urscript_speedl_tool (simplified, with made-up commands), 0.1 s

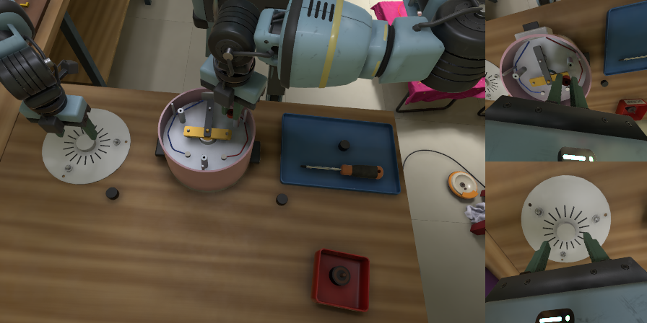R -338 664 348, 0 100 0, 100 0 -6, 64. L 16 558 356, 1 100 -1, 88 -1 -47, 16. Base. Camera 730, 6 92 40, 100 -7 0

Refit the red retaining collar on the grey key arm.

right: speedl(in_tool([0.000, 0.000, 0.000, 0.00, 0.00, 0.00]), a=5)
right: rq_move(106)
left: speedl(in_tool([0.027, -0.159, 0.030, 0.00, 0.00, 0.00]), a=5)
left: rq_move(255)
set_base([0.000, 0.000, 0.00])
